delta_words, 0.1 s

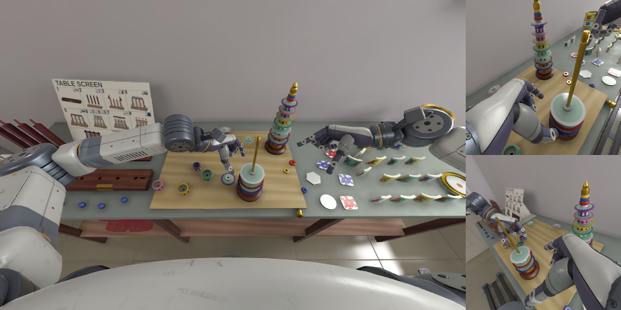R 238 358 279, -66 66 -36, -47 1 88, 70, tips 15 -12 123, 16 101 125, 6 43 74, -10 40 66, -21 39 60. L 14 427 305, 42 87 -26, -47 -3 -88, 45, tips 16 -6 125, 15 -89 125, 6 -44 74, -10 -40 66, -21 -39 60. Base. Head 0 52. Camera 599, 0 79 62, 100 0 0

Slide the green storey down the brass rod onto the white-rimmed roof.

R right 0 open 1t500500500i500504498m499500500r500500500l500500500 L left 27 down 22 near 2 ccw 10 close 5t500496500i500506500m500500499r500500499l500500500 B500500500 E500500
